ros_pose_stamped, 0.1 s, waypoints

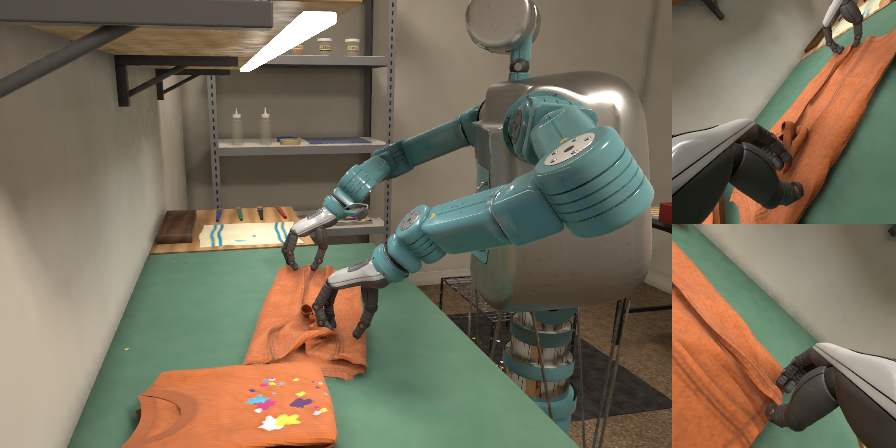R 526 -34 22, 9 3 -100, 96 26 10, 28, tips 15 26 124, 21 69 125, 4 69 125. L 395 302 28, 14 -4 -99, -97 21 -15, 31, tips 15 -24 124, 21 -69 126, 4 -70 125. Base. Camera 300 1142 414, 13 -96 -24, -99 -13 0
right_pose: {position: {x: 0.5257, y: -0.0342, z: 0.0217}, orientation: {x: 0.608, y: 0.792, z: 0.039, w: 0.029}}
right_gripper: {position: 0.0280}
right_thumb: {thumb_x: 0.0154, thumb_y: 0.0264, thumb_z: 0.1241}
right_index: {index_x: 0.0208, index_y: 0.0692, index_z: 0.1248}
right_middle: {middle_x: 0.0041, middle_y: 0.0695, middle_z: 0.1250}
left_pose: {position: {x: 0.3952, y: 0.3018, z: 0.0277}, orientation: {x: -0.627, y: 0.775, z: -0.059, w: 0.045}}
left_gripper: {position: 0.0306}
left_thumb: {thumb_x: 0.0150, thumb_y: -0.0238, thumb_z: 0.1242}
left_index: {index_x: 0.0209, index_y: -0.0694, index_z: 0.1257}
left_middle: {middle_x: 0.0042, middle_y: -0.0695, middle_z: 0.1251}
base: {forward: 0.0000, left: 0.0000, turn_left: 0.000}

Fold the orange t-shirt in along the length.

right_pose: {position: {x: 0.5253, y: -0.0346, z: 0.0222}, orientation: {x: 0.607, y: 0.793, z: 0.041, w: 0.031}}
right_gripper: {position: 0.0155}
right_thumb: {thumb_x: 0.0162, thumb_y: 0.0376, thumb_z: 0.1214}
right_index: {index_x: 0.0211, index_y: 0.0635, index_z: 0.1239}
right_middle: {middle_x: 0.0041, middle_y: 0.0657, middle_z: 0.1239}
left_pose: {position: {x: 0.3948, y: 0.3021, z: 0.0279}, orientation: {x: -0.627, y: 0.775, z: -0.061, w: 0.046}}
left_gripper: {position: 0.0308}
left_thumb: {thumb_x: 0.0151, thumb_y: -0.0231, thumb_z: 0.1245}
left_index: {index_x: 0.0211, index_y: -0.0702, index_z: 0.1254}
left_middle: {middle_x: 0.0041, middle_y: -0.0703, middle_z: 0.1252}
base: {forward: 0.0002, left: 0.0000, turn_left: 0.000}
